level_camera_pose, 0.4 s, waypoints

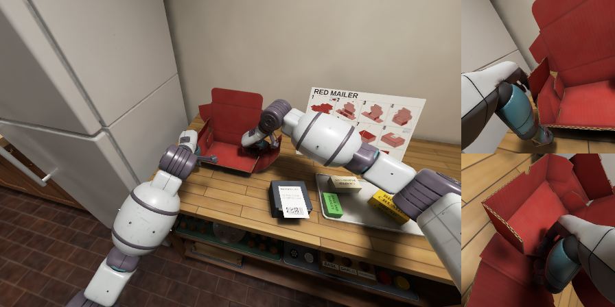R 122 569 585, 35 91 21, -91 28 30, 0, tips 25 43 132, 29 65 134, 9 55 78. L -144 513 540, 2 90 43, 20 42 -88, 64, tips 22 0 153, 22 -115 154, 9 -54 93. Base. Head -2 44. Camera 594, 0 70 71, 100 0 0
R531642396535591521409528530000t500500500i500500500m500500500 L464628385502590543520542412064t500500500i500500500m500500500 B500500500 E500500

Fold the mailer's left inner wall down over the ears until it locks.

R531644396536591520409530529000t500515494i502487492 L465628388501590544520543412065t500501500
